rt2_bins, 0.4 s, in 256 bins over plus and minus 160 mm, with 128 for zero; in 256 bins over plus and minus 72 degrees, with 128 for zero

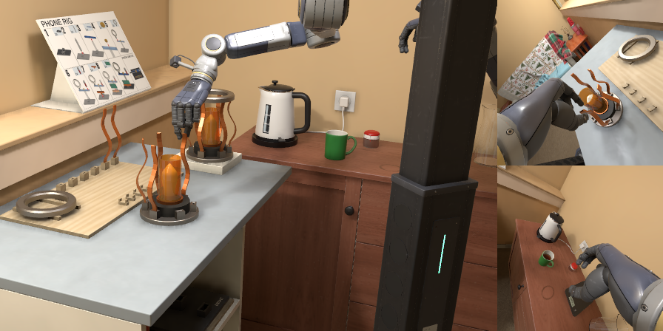R 403 -338 381, 20 1 -98, 98 0 20, 46, tips 15 16 124, 23 77 125, 6 77 125, -10 41 66, -21 39 59. L 322 448 206, -5 5 -100, 61 -79 -7, 8, tips 15 -31 125, 15 -63 126, 6 -44 69, -10 -41 61, -22 -40 55. Base. Camera -1107 981 637, 84 -43 -32, -44 -90 4

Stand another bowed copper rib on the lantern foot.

0 128 128 128 128 128 128 132 128 128 128 128 128 128 128 128 128 128 128 128 128 128 128 128 128 138 128 128 128 230 128 128 128 128 128 128 128 128 130 128 128 130 128 128 129 128 128 128
